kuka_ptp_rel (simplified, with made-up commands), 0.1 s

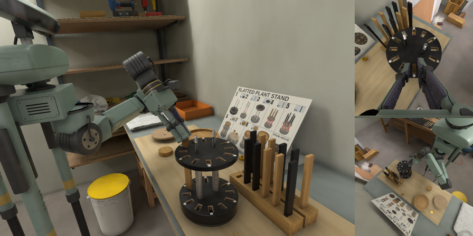R joints -48 92 45 139 79 92 -46, 544 -170 1045, 39 -44 -81, -74 -67 1, 17. Torso joints 611. Base. Camera 398 -700 1272, 23 92 -31, 96 -27 -9

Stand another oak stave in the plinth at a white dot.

PTP_REL {A1 0.72, A2 1.75, A3 -0.06, A4 -2.20, A5 -0.49, A6 0.53, A7 -0.61}
GRIP(21.0)
